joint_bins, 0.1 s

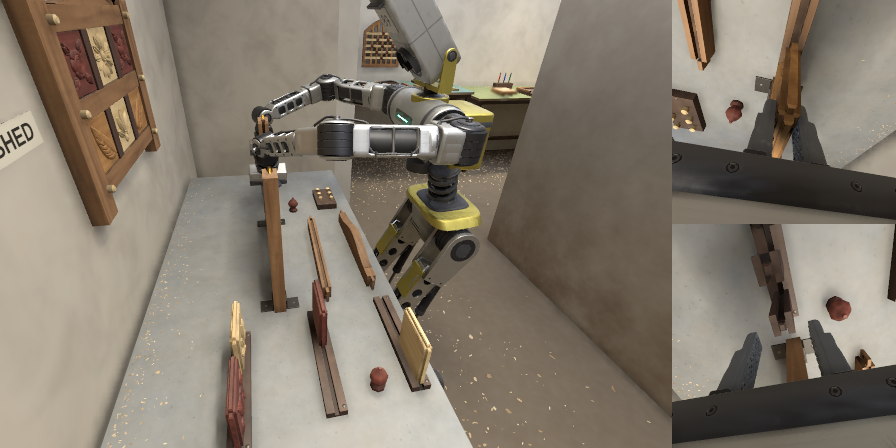R joints 92 53 -107 82 94 -75 -62, 498 -335 161, 0 0 -100, -100 0 0, 50. L joints 93 -1 -111 63 114 -56 -34, 500 -101 173, 1 -34 -94, 100 1 1, 18. Torso joints 387. Base. Camera 509 929 695, -19 -83 -53, -98 21 3

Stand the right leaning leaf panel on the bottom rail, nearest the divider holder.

128 128 128 128 128 128 128 115 128 128 128 128 128 127 128 0 128 128 128 128
